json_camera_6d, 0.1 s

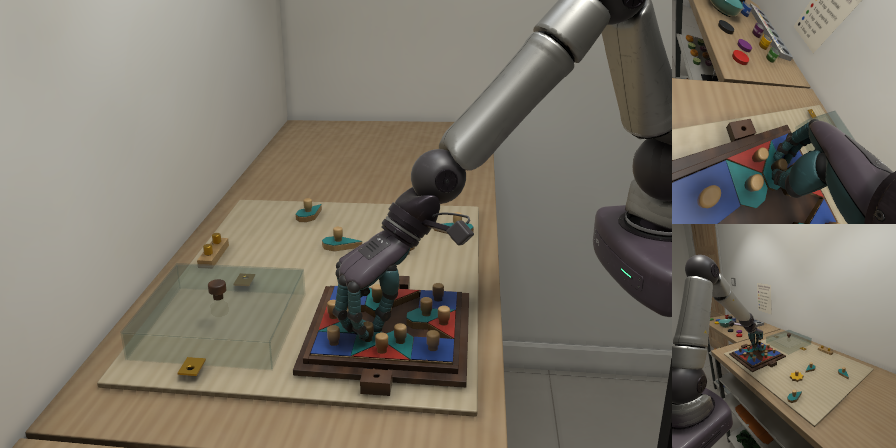R 44 147 1079, -2 91 42, -90 17 -40, 11, tips 15 31 124, 24 56 126, 6 58 125, -10 43 56, -22 42 51. Base. Camera 626, -4 -92 -40
{"arm": {"position": [0.044, 0.147, 1.079], "rotation": [0.438, 0.381, -0.814, -0.899, 0.170, -0.404], "gripper": 0.011, "thumb": [0.015, 0.031, 0.124], "index": [0.024, 0.056, 0.126], "middle": [0.006, 0.058, 0.125], "ring": [-0.010, 0.043, 0.056], "little": [-0.022, 0.042, 0.051]}, "base": [0.000, 0.000, 0.000]}

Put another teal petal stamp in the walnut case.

{"arm": {"position": [0.044, 0.140, 1.077], "rotation": [0.439, 0.381, -0.814, -0.898, 0.172, -0.404], "gripper": 0.017, "thumb": [0.015, 0.027, 0.124], "index": [0.024, 0.060, 0.125], "middle": [0.006, 0.062, 0.125], "ring": [-0.010, 0.042, 0.056], "little": [-0.021, 0.041, 0.052]}, "base": [0.000, 0.000, 0.000]}
